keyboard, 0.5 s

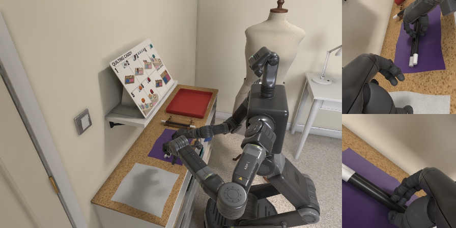R 6 940 1101, -44 88 16, -83 -47 31, 12, tips 16 33 124, 24 60 125, 6 60 125, -10 43 56, -22 42 51. L -18 826 851, -16 98 6, 18 9 -98, 44, tips 15 -17 124, 24 -76 126, 6 -76 125, -10 -40 67, -22 -39 59. Base. Camera 961, -2 55 84, 100 3 0

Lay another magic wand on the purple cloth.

R> z10 thumb -2 -15 3 index 0 11 1 middle 1 11 1 ring 0 -3 10 little 0 -1 5
